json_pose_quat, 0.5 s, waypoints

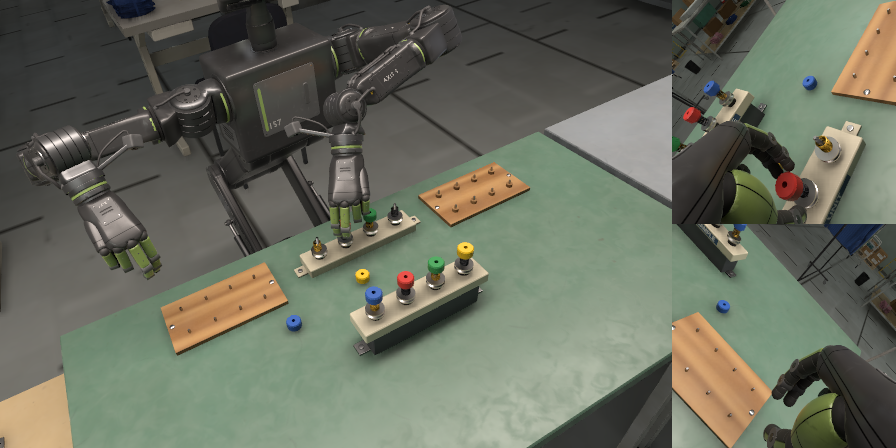R 401 -464 147, -1 0 -100, 99 15 -1, 25, tips 15 27 125, 23 66 125, 6 67 125, -10 41 66, -21 38 59. L 473 -102 79, 0 0 -100, -80 60 0, 35, tips 15 -22 124, 24 -72 125, 7 -72 125, -10 -40 66, -22 -39 59. Base. Camera 1113 -468 743, -65 35 -67, 55 83 -10
{"right": {"position": [0.401, -0.464, 0.147], "rotation": [0.003, -0.653, -0.757, 0.004], "gripper": 0.025, "thumb": [0.015, 0.027, 0.125], "index": [0.023, 0.066, 0.125], "middle": [0.006, 0.067, 0.125], "ring": [-0.010, 0.041, 0.066], "little": [-0.021, 0.038, 0.059]}, "left": {"position": [0.473, -0.102, 0.079], "rotation": [0.000, -0.446, 0.895, 0.003], "gripper": 0.035, "thumb": [0.015, -0.022, 0.124], "index": [0.024, -0.072, 0.125], "middle": [0.007, -0.072, 0.125], "ring": [-0.010, -0.040, 0.066], "little": [-0.022, -0.039, 0.059]}, "base": [0.000, 0.000, 0.000]}

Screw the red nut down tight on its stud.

{"right": {"position": [0.400, -0.465, 0.147], "middle": [0.006, 0.068, 0.125], "little": [-0.021, 0.039, 0.059]}, "left": {"position": [0.474, -0.106, 0.080], "rotation": [0.000, -0.821, 0.570, -0.002], "gripper": 0.034, "little": [-0.021, -0.039, 0.059]}}
